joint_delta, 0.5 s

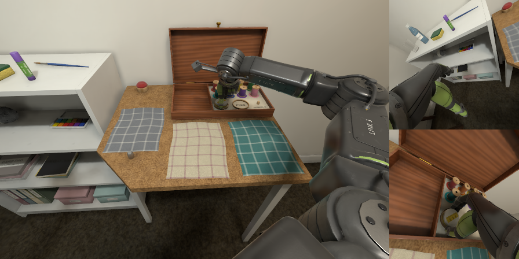R joints 92 68 -87 99 -125 86 -103, 524 -435 46, 1 0 -100, 70 -72 0, 46, tips 15 14 125, 24 76 126, 6 75 126, -10 43 56, -22 42 51. L joints 91 53 -58 107 71 -98 46, 499 250 185, 0 0 -100, -100 0 0, 96, tips 15 12 123, 21 -106 124, 4 -106 125, -13 -107 122, -28 -104 102. Torso joints 233. Base. Head -31 43. Camera 92 -44 427, 62 -38 -68, -52 -85 0

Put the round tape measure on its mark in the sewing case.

R500500500500500500500506t500498500i500502500m500505500r500499501l500500501 L500500500501500500500500 B500500500
